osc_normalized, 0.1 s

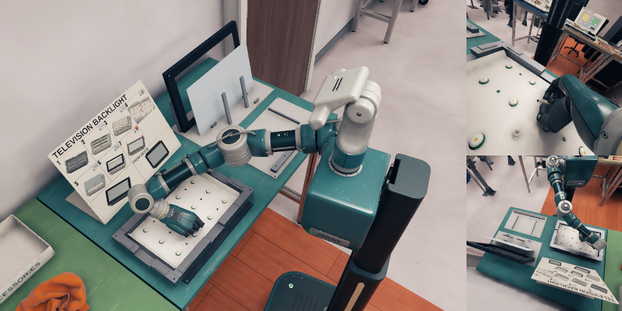R 456 101 14, -9 -29 -95, -100 0 9, 1, tips 18 34 105, 19 57 107, 7 44 71, -9 40 63, -21 39 57. Base. Camera 29 692 1205, 27 -59 -76, -91 -42 -1

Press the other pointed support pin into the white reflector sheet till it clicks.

[0.002, 0.000, 0.005, 0.000, 0.000, 0.000, 1.00, 0.000, 0.000, 0.000, 0.000, 0.000, 0.000, 0.000, 0.000, 0.000, -0.003, 0.004, -0.007, -0.001, 0.006, -0.007, 0.000, 0.000, 0.000]
